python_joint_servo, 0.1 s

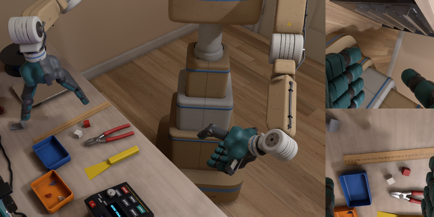R joints 11 57 94 -121 101 58, 439 -522 918, 2 2 -100, -63 78 1, 156, tips 0 -96 181, 43 93 184, 14 93 184, -14 93 184, -43 93 184. L joints 37 2 41 49 -100 71, 456 15 768, -45 -63 -63, -22 -61 76, 67, tips 0 52 181, 43 -41 184, 14 -41 184, -14 -41 184, -43 -41 184. Torso joints 575. Camera 1143 -78 1613, -71 -8 -70, -10 100 -1
right.servo_j([0.185, 1.001, 1.647, -2.106, 1.755, 1.012])
right.gripper.move(0.156)
right.move_thumb(0.000, -0.096, 0.181)
right.move_index(0.043, 0.093, 0.184)
right.move_middle(0.014, 0.093, 0.184)
right.move_ring(-0.014, 0.093, 0.184)
right.move_little(-0.043, 0.093, 0.184)
left.servo_j([0.650, 0.031, 0.709, 0.862, -1.753, 1.241])
left.gripper.move(0.067)
left.move_thumb(0.000, 0.052, 0.181)
left.move_index(0.043, -0.041, 0.184)
left.move_middle(0.014, -0.041, 0.184)
left.move_ring(-0.014, -0.041, 0.184)
left.move_little(-0.043, -0.041, 0.184)
torso.move(0.575)

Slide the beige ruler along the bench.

right.servo_j([0.163, 0.973, 1.613, -2.147, 1.721, 0.869])
left.servo_j([0.605, -0.002, 0.674, 0.967, -1.748, 1.172])
left.gripper.move(0.045)
left.move_thumb(0.000, 0.040, 0.181)
left.move_index(0.043, -0.029, 0.184)
left.move_middle(0.014, -0.029, 0.184)
left.move_ring(-0.014, -0.029, 0.184)
left.move_little(-0.043, -0.029, 0.184)
